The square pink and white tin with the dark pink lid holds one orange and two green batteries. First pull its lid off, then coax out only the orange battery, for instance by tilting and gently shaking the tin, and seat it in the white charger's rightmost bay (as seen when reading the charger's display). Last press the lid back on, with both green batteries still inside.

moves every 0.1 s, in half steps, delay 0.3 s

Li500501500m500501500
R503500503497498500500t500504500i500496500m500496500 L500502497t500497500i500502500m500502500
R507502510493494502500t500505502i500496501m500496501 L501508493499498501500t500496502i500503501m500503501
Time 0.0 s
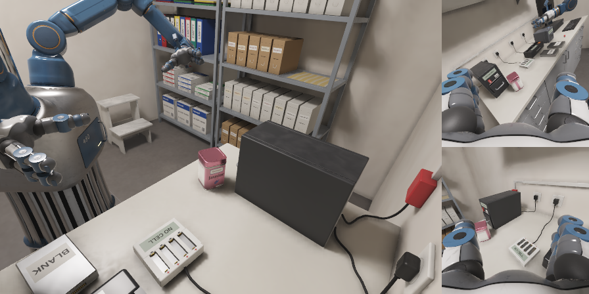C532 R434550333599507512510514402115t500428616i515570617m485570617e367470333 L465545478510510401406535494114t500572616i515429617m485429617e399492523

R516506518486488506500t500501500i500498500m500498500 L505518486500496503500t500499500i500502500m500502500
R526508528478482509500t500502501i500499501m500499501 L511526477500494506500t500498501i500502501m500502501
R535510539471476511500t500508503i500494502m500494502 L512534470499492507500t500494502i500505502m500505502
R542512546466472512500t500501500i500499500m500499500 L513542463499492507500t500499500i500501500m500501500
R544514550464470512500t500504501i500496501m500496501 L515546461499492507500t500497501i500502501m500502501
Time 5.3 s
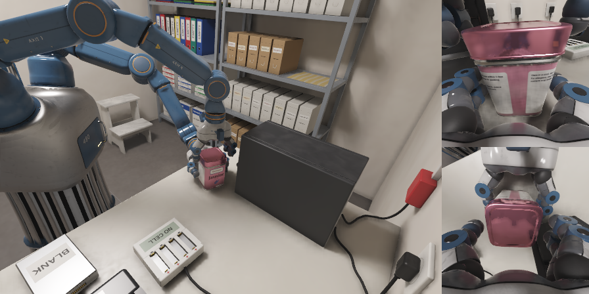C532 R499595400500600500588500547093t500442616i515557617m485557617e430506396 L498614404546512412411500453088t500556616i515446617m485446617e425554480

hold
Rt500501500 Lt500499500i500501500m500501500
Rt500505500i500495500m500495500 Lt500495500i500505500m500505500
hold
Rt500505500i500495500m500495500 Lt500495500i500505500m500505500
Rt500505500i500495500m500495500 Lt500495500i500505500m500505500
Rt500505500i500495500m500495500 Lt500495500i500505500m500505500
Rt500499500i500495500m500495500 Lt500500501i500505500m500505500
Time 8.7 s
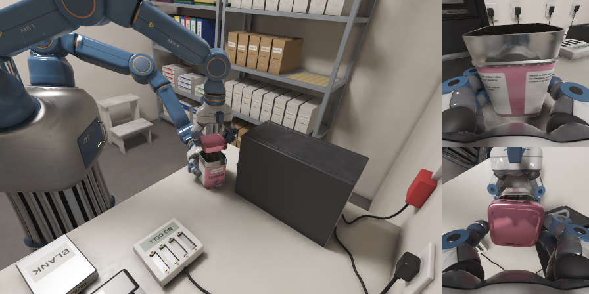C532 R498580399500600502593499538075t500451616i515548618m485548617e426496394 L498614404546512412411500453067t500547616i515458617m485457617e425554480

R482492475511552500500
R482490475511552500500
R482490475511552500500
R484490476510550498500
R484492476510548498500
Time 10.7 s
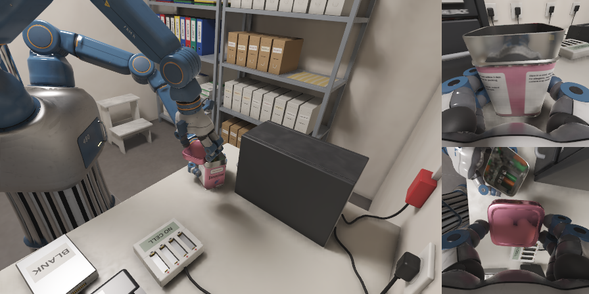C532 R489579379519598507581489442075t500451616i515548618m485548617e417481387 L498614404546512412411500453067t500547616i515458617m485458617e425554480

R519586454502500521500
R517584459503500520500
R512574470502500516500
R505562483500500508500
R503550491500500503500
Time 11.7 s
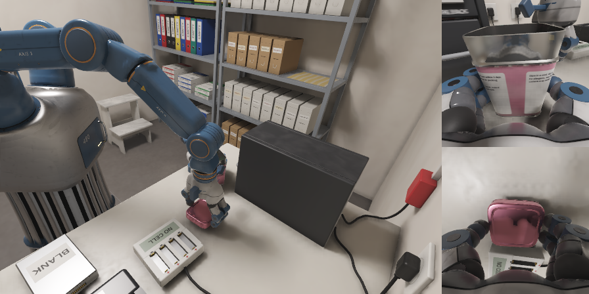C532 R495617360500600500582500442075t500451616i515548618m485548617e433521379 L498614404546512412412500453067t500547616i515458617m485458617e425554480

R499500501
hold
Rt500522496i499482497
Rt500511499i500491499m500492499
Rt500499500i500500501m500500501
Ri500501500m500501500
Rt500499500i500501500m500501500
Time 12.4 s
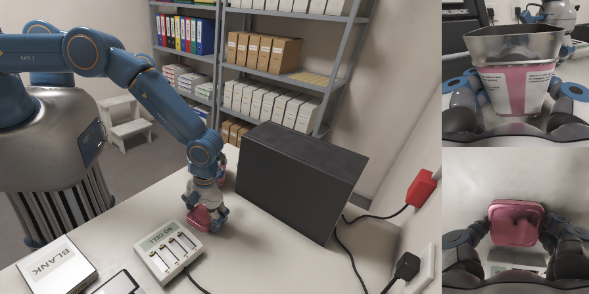C532 R495620360500600500582500442075t500451616i515548617m485548617e434522379 L498614404546512412411500453067t500547616i515458617m485458617e425554480

Rt500498500i500502500m500502500
Rt500497500i500503500m500503500
Rt500492500i500507500m500507500
Rt500494500i500505500m500506500
hold
Rt500499500
hold
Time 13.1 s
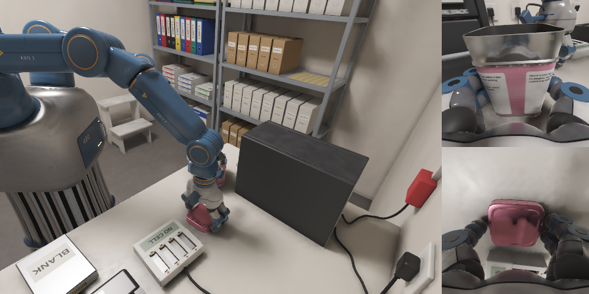C532 R495620360500600500582500442085t500446616i515553618m485553618e434522379 L498614404546512412411500453067t500547616i515458617m485458617e425554480

hold
R500484500t500504500i500498499m500498499 L499490499501502499500
R497466500t500506500i500496499m500496499 L496480499506504497500
R492450500504500496500i500496500m500496500e489446503 L493470496511510491500
R483440500511500488500t500506500i500495500m500495500e483424489 L487468493517518488500
R470446499521498481500t500506500i500494500m500494500e471412461 L481474488524522487500
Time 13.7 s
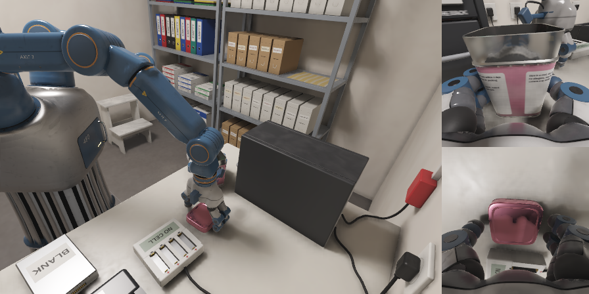C532 R495618360500600500582500442089t500444616i515555617m485555617e433521379 L498613404545513412411501454067t500547616i515458617m484458617e425553480

R458460498528496474500t500505500 L478480485529524487500
R449470498532498470500t500505500i500495500m500495500 L477488484534526491500
R446472501533498468500t500505500i500495500m500495500 L478492485534526496500
R448472503533496468500t500505500i500495500m500495500 L478494485535524498500
R449474501533494468500t500505500i500495500m500495500 L478494485537522499500
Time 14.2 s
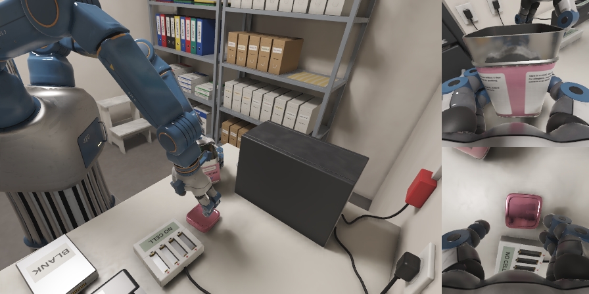C532 R487605360516597517582496443074t500452616i515548617m485549617e427501371 L494607401531528409405519474067t500547616i515458617m484458617e427541479

R450480500530492465500t500505500i500495500m500495500 L478496485538522498500
R453488500526492464500t500505500i500495500m500495500 L478498485537522496500
R456498500519488460500t500505500i500495500m500495500 L478498485535522492500
R459510500513484457500t500505500i500495500m500495500 L478500485534520488500
R460514498509482456500t500505500i500495500m500495500 L480502483534520485500
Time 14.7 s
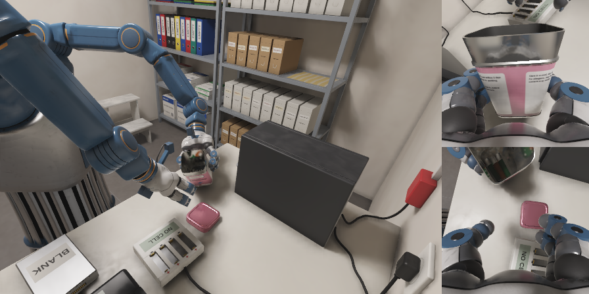C532 R472599360544577546582485445060t500459616i515541617m485542617e402495332 L487607397511561421403525506067t500547616i515458617m484458617e427524462

R460516498506484456500t500505500i500495500m500495500 L478502482535522484500
R462516499506484456500t500505500i500495500m500495500 L478502482535522484500e473474433
R462516499507484455500t500505500i500495500m500495500 L477502484534520482500e469476429
R460516501507484455500t500505500i500495500m500495500 L477502484534520482500e467480433
R462518502505484457500t500505500i500495500m500495500 L478502485535520484500e463486434
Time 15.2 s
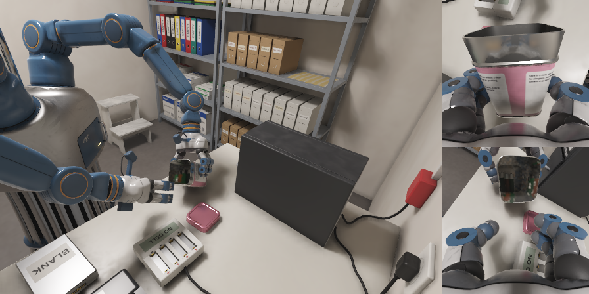C532 R462602360561554559579459455047t500465616i515535617m485536617e383513312 L482608392506580441410531532067t500547616i515458617m484458617e423517450

R475524509505484463500t500505500i500495500m500495500 L481500485534516482500e459488433
R491532519504488470500t500505500i500495500m500495500 L487494488531510479500
R509534528502492483500t500505500i500495500m500495500 L491490492525506480500
R522530535501496493500t500505500i500495500m500495500 L493488496518502484500
R525518532t500505500i500495500m500495500 L496492499511500491500
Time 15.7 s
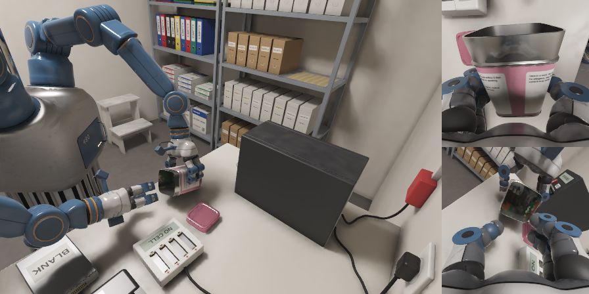C532 R454608361566525570565433463034t500472616i515528617m485529617e367536305 L477608388513594467423530556067t500547616i515458617m485458617e413513432

R520508522t500505500i500495500m500495500
R512502514t500505500i500495500m500495500e513502504
R506500508t500505500i500495500m500495500e509500503
Rt500505500i500495500m500495500e504500501
Rt500505500i500494500m500495500
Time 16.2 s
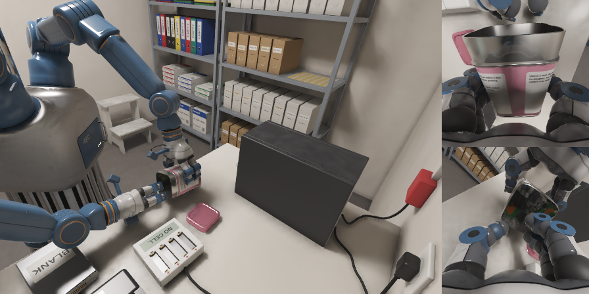C532 R459613369566521572562430464020t500479616i515522618m485523617e372548308 L476607387522595478427531561067t500547616i515458617m485458617e406510422

Ri500494500m500494500
Rt500501500i500497500m500496500
Rt500504498i500496498m500496498 L499496501501500499500
Rt500505500i500495502m500495501 L497490497508500491500
Ri500494502m500494502 L493484493518500484500
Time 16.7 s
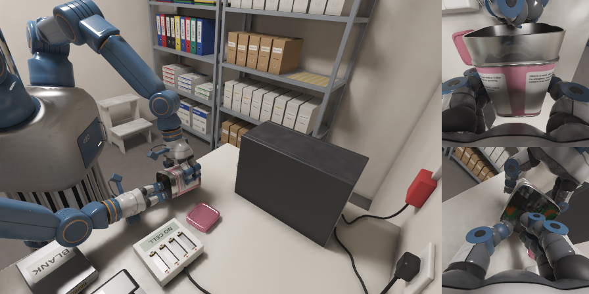C532 R460614369566521572562430464007t500485616i515515618m485515618e373548308 L476607387521595478427530561067t500547616i515458617m485458617e406510422

Rt500504501i500494501m500494502 L488480489526500475500
Rt500503500i500493498m500494499 L486474486533500468500
Rt500502499i500497499 L486474486536500468500
Rt500509494i500492496m500492496 L488476486529500472500
Rt500514489i500487493m500487493 L491484492517500483500
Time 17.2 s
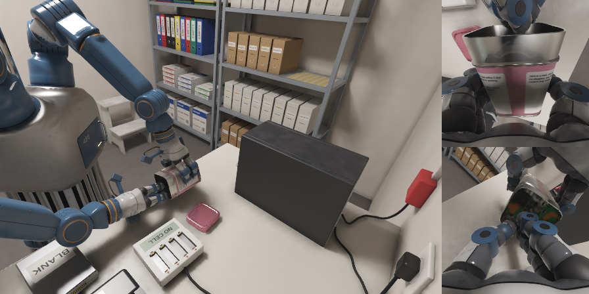C532 R460613369566521572562430464000t500491616i515509620m485510620e373548308 L474604385538593496432530567067t500547616i515458617m485458617e393511410

Rt500516486i500484490m500485491 L496492499508500491500
Rt500510492i499489494m500490494
Rt500504498i498496497m502496497 L500498500
Ri498496498m502496498 L500498500499500501500
Rt500510492i498490493m502490493 L500500503496500504500
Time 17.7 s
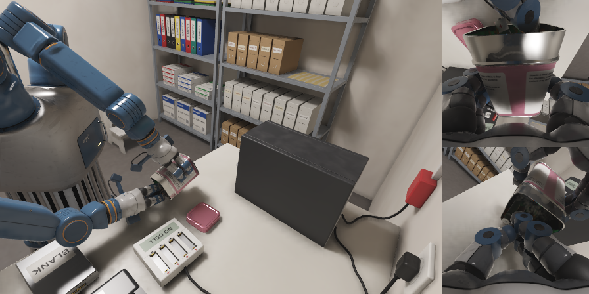C532 R460613369566521572562430464000t500498611i517502617m483502617e373548308 L472600383550586509437529572067t500547616i515458617m485458617e382516401

Rt500510492m502490493 L503504506488500510500
Rt500493504i497504502m502504502 L507510510481498517500
Rt500504497i497495497m503494496 L510514512476500522500
Rm503493496 L509514511475500523500
L507510507479500519500
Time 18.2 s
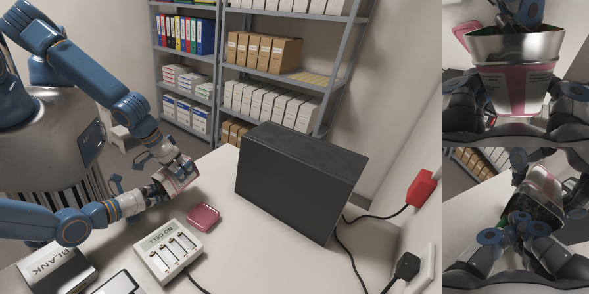C532 R459613369566521572562430464000t500499611i518500616m482501616e373548308 L473602384544590502434530569067t500547616i515458617m485458617e388513406

Rt500493505i497505503m503505503 L504508504485500513500
Ri497506503 L500502503492500509500
L499498501497500503500
hold
Rt500496502m502502501
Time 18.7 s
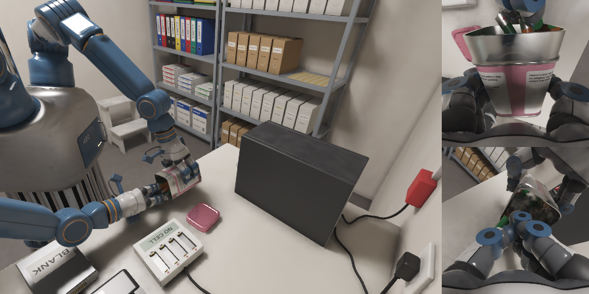C532 R460613369566521572562430464000t500497613i518502617m482503617e373548308 L475605386530595487429531564067t500547616i515458617m485458617e400510416

hold
hold
Rm502500500
hold
hold
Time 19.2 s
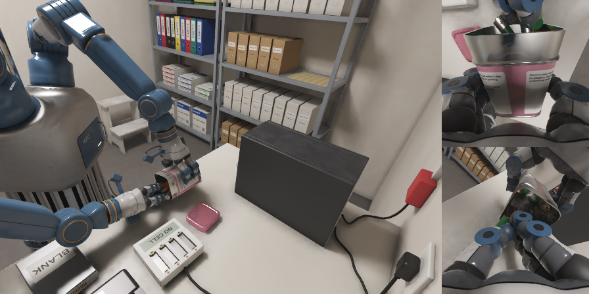C532 R460613369566521572562430464000t500494615i518503617m483506619e373548308 L475605386530595487429531564067t500547616i515458617m485458617e400509416

Rt500498501
hold
hold
hold
hold
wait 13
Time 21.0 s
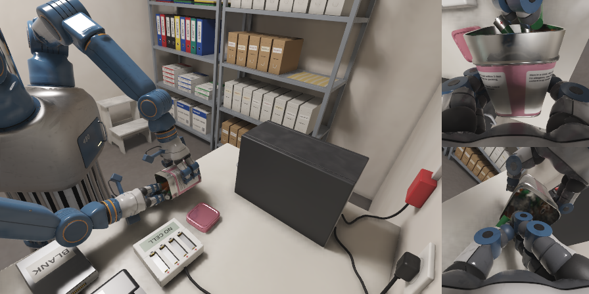C532 R460613369566521572562430464000t500494615i517504618m484506619e373548308 L475605386530595487429531564067t500547616i515458617m485458617e400509416

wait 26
R496498499
R493496493 L500498500
R488494486 L501500499503500506500
R484492482503502503500 L503502497507500510500
R488494480509506511500 L504506496514500514500
R495496479513508518500 L506508494520500517500
R501500482517510522500 L504510493517500514500
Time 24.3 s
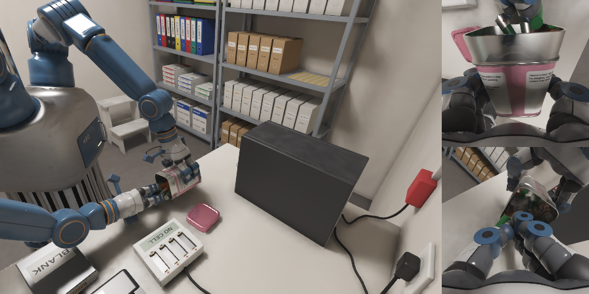C532 R458613367566521572562430464000t500493615i517504618m484506619e371546307 L476606386527596489429528564067t500547616i515458617m485458617e401512416

R505500483520510525500 L503512497512500508500
R505500483522512526500 L500514497506500506500
R504500482520512528500 L499514499503500503500
R504500482519510526500 L499512499
R505500486517510522500 L500510500501500499500
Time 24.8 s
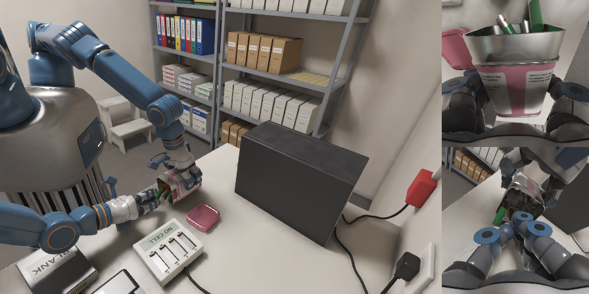C532 R457612362567523570569447451000t500493615i517504618m484506619e372542307 L477608384517599502427511567067t500547616i515458617m485458617e404526416

R503500489513508518500 L500508500
R501500493509506511500 L500504500
R500500497503502506500
Li499518496
R500498500500500500500
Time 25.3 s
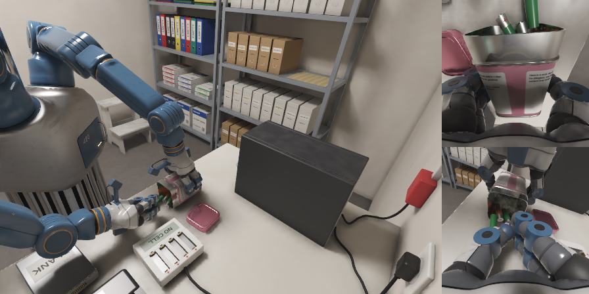C532 R459612358568527568573473437000t500493615i517504618m484506619e375538307 L477612384516599504426509567067t500547616i515458617m485458617e405531417

hold
Rm501501500
Rt500488505i498515506m501513505
Rt500460508i498542507m501540507
Rt500441501i499560501m501558500
Rt500448496i500553496m500554494
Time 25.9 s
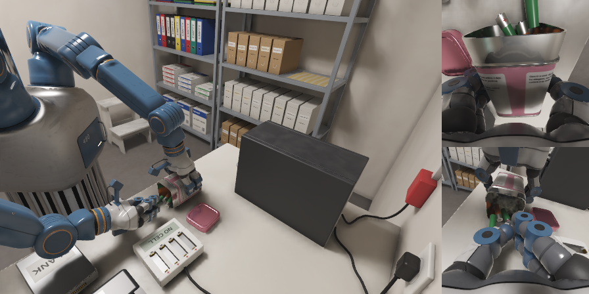C532 R459612358568528567573476436000t500493615i517505618m484506619e375537307 L477612384516599504426509567067t500547616i515458617m485458617e405531417

Rt500471495i500536493m500538491
Rt500484494i500517494m500522492
Ri500510496m500510496
Ri500508496m500505497
hold
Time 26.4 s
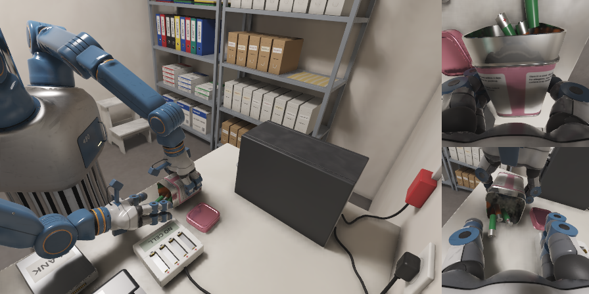C532 R459612358568528567573476436101t500436619i515559623m485561622e375537307 L477612384516599504426509567067t500547616i515458617m485458617e405531417

R504500493497500497500i500507496
R507498484494498494500
R512498476490496490500i500506497
R519498468487494488500i500506497
R518502473488494489500i500506497
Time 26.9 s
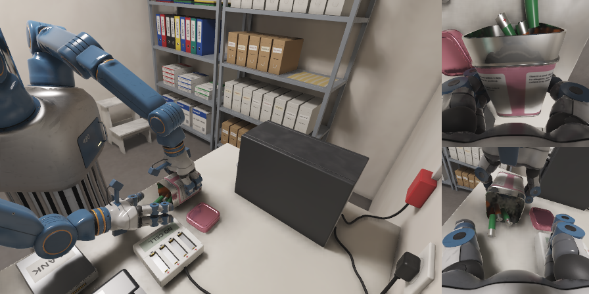C532 R459613357569528567573475436115t500429616i515566620m485568619e375537307 L477612384516599504426509567067t500547616i515458617m485458617e405531417

R517506483491496492500
R514510497494498494500
R510510507
R507506513
R506502517
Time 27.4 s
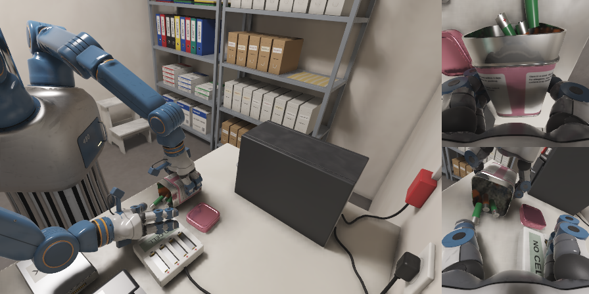C532 R464613350568528568573462443115t500428616i515570618m485568619e378538308 L477612384516599504426509567067t500547616i515458617m485458617e405531417

R505500518
R505500515
R506500514
R507500515
R507498515
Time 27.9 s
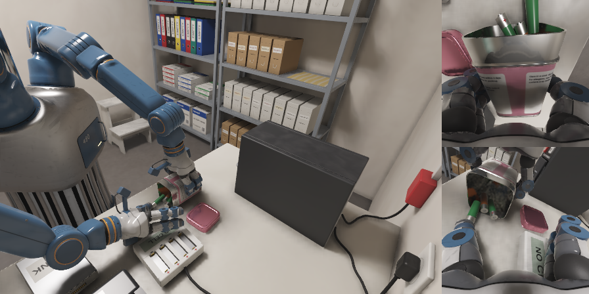C532 R466615354568528568572461443115t500428616i515572617m485568619e380540309 L477612384516599504426509567067t500547616i515458617m485458617e405531417

R507498515
R509498514
R510500512m500503498
R509500511
R506498508
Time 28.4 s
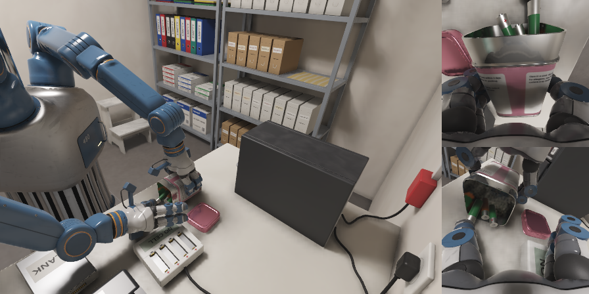C532 R468615358568528568572461443115t500428616i515572617m485569619e381541310 L477612384516599504426509567067t500547616i515458617m485458617e405531417

hold
hold
R500500500
hold
hold
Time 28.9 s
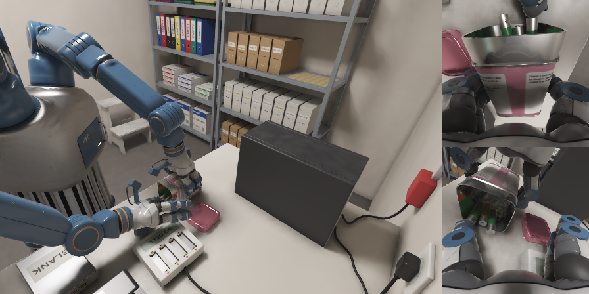C532 R470615360568528568572461443115t500428616i515572617m485568619e383542310 L477612384516599504426509567067t500547616i515458617m485458617e405531417

hold
R497498497503502500500 L499498501497500497500
R496494496504502501500 L497498503496500493500
R496490493504502504500 L496496502491502489500
R496486490504502507500 L494494503488502486500e476450482
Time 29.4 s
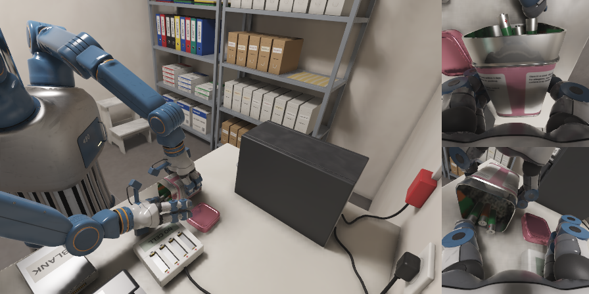C532 R470615360568528568572461443115t500428616i515572617m485568619e383542310 L477612384516599504426509567067t500547616i515458617m485458617e405531417

R494486489506502506500 L493494504487500485500i500518497
R494486489506502506500 L493494507487500485500
R494488492506502506500 L493494504490500488500
R497492494m500503498 L496496504494500492500
R497496497501500501500
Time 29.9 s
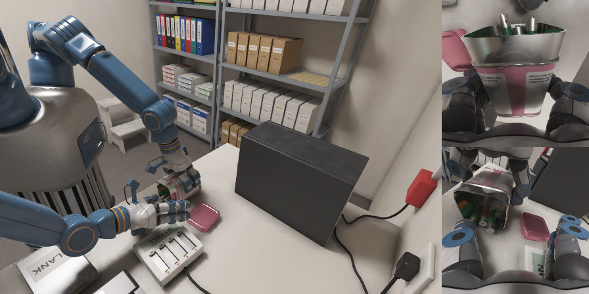C532 R469612358569528567573466440115t500428616i515572617m485568619e382539310 L476612385526597495428522566067t500547616i515458617m485458617e401520414

hold
hold
hold
R510498507
R520496514
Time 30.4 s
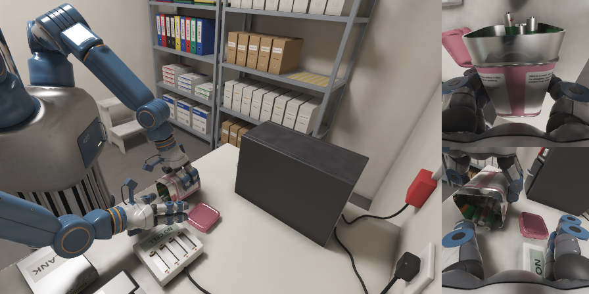C532 R468610357568528568573470438115t500428616i515572617m485568619e381537309 L475611386532594490430530565067t500547616i515458618m485458617e399515414

R526498522
R529500528
R530500532
R529500533
R526500531
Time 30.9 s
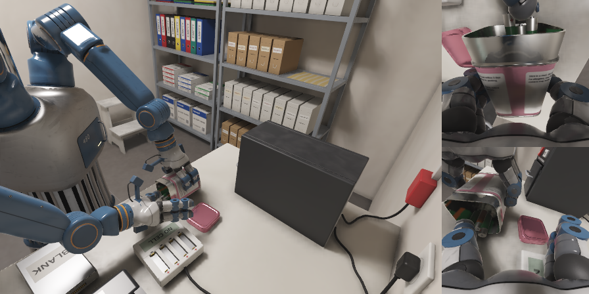C532 R472610360568528568573470438115t500428616i515572617m485568619e384538311 L475612386532594490430530565067t500547616i515458618m485458617e399515414

R523502525
R516506515
R509508505
R503508500
R501506499
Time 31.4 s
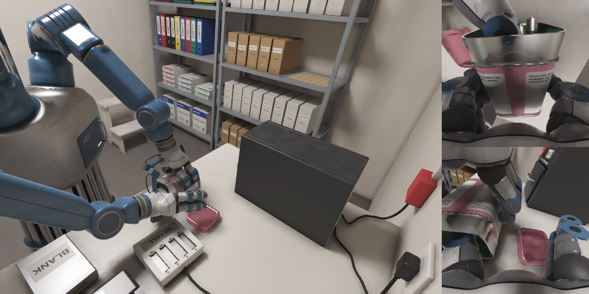C532 R480611368568528568573470438115t500428616i515572617m485568619e390542314 L475612386532594490430530565067t500547616i515458618m485458617e399515414

hold
hold
hold
R500500500
R500502500
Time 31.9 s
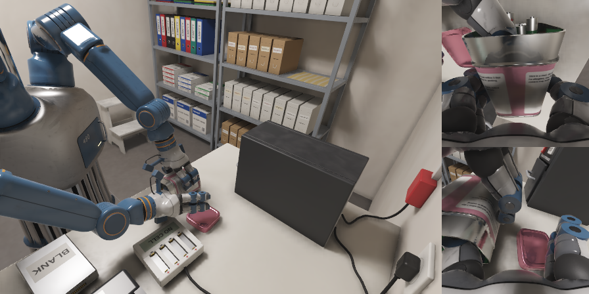C532 R481613368568528568573470438115t500428616i515572617m485569619e392543315 L475612386532594490430530565067t500547616i515458618m485458617e399515414

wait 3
R499502499
R496502496
R491502492
R487502485 L499496499
R484502482t500499500
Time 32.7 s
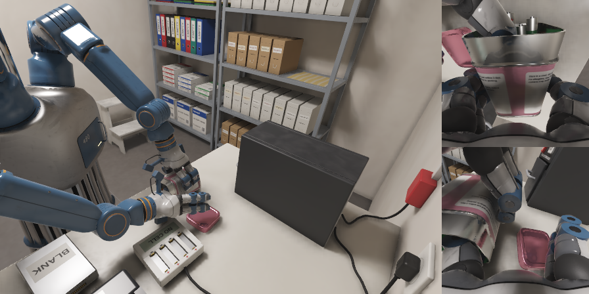C532 R482613368568528568573471438115t500428616i515572617m485569618e392544315 L475612386532594490430530565067t500547616i515457618m485458617e399515414

R483502481
R481504479 L500498500499500499500
R481504479
R481502479
R481502479
